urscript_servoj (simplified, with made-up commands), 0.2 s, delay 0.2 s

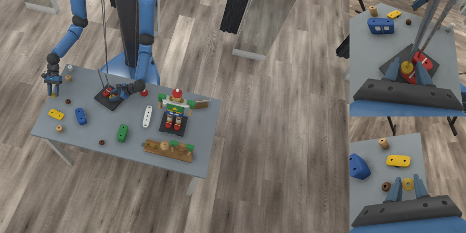R joints 10 7 84 16 -48 157, 635 -263 67, 71 9 -70, 12 -99 0, 33. L joints 8 12 72 56 -82 89, 545 97 65, 20 -80 -57, -97 -25 0, 43. Torso joints 665. Base. Camera 1364 632 1637, -44 -6 -89, -24 97 5
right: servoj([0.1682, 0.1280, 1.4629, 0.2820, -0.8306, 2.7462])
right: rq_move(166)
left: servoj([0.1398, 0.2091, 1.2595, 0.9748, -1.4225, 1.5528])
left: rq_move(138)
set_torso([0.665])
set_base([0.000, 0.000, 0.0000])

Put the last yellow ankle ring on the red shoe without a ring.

right: servoj([0.0728, 0.0676, 1.7808, 0.3015, -1.1023, 2.7307])
right: rq_move(192)
left: servoj([0.1489, 0.2065, 1.2670, 0.9739, -1.4326, 1.5518])
set_base([0.000, 0.000, -0.0001])
